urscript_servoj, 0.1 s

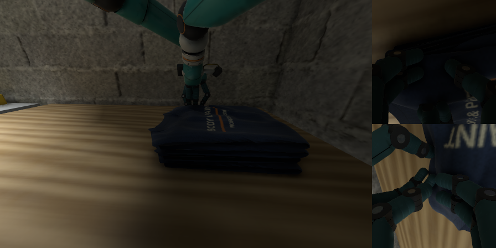R joints 119 -18 -74 24 72 -57 -145, 546 339 120, 45 34 -82, -67 -48 -57, 3, tips 0 -11 145, 12 10 147, -12 9 147. L joints 108 64 -103 57 -56 80 -61, 586 351 84, -14 -15 -98, 33 -94 10, 24, tips 0 21 146, 12 -20 147, -12 -19 146. Torso joints 433. Base. Head 40 22. Camera 174 60 206, 71 59 -38, 64 -77 0
servoj([2.0691, -0.3105, -1.2982, 0.4112, 1.2593, -0.9912, -2.5231]) # right
rq_move(249) # right
set_thumb([0.000, -0.011, 0.145]) # right
set_index([0.012, 0.010, 0.147]) # right
set_middle([-0.012, 0.009, 0.147]) # right
servoj([1.8789, 1.1115, -1.7999, 1.0011, -0.9841, 1.4019, -1.0734]) # left
rq_move(207) # left
set_thumb([0.000, 0.021, 0.146]) # left
set_index([0.012, -0.020, 0.147]) # left
set_middle([-0.012, -0.019, 0.146]) # left
set_torso([0.433])
set_base([0.000, 0.000, 0.0000])
set_head([0.6968, 0.3847])

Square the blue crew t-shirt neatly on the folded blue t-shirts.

servoj([2.0573, -0.3399, -1.2959, 0.3588, 1.2577, -0.9714, -2.5484]) # right
set_thumb([0.000, -0.010, 0.146]) # right
servoj([1.8781, 1.1116, -1.8003, 1.0022, -0.9847, 1.4000, -1.0730]) # left
rq_move(205) # left
set_thumb([0.000, 0.021, 0.145]) # left
set_middle([-0.012, -0.021, 0.147]) # left
set_head([0.6949, 0.3851])
